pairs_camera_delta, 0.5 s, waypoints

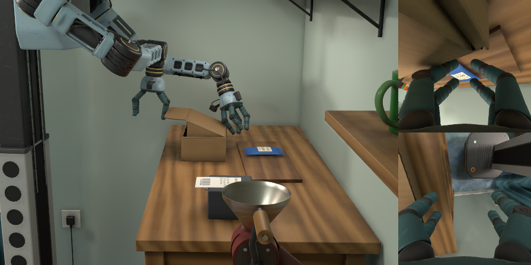R -172 -68 1859, -12 96 25, -99 -13 3, 83, tips 18 -50 131, 19 50 131, -19 49 132, -19 -50 131. L 142 -14 1874, 31 92 -22, 65 -4 76, 17, tips 19 17 131, 19 -17 131, -19 -17 131, -19 17 131. Base. Camera 524, 0 -97 -25

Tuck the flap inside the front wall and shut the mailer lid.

R: position x=+54 y=+31 z=+5 rotation rx=-0.6 ry=+2.3 rz=-9.3 grip=+1 thumb thumb_x=+0 thumb_y=-1 thumb_z=+0 index index_x=+0 index_y=+0 index_z=+0 middle middle_x=+0 middle_y=+0 middle_z=+0 ring ring_x=+0 ring_y=-2 ring_z=+0 | L: position x=+0 y=+0 z=+0 grip=+1 thumb thumb_x=+0 thumb_y=-1 thumb_z=+0 index index_x=+0 index_y=-1 index_z=+1 middle middle_x=+0 middle_y=+0 middle_z=+0 ring ring_x=+0 ring_y=+1 ring_z=+1 | base forward=+0 left=+0 turn_left=+0.0
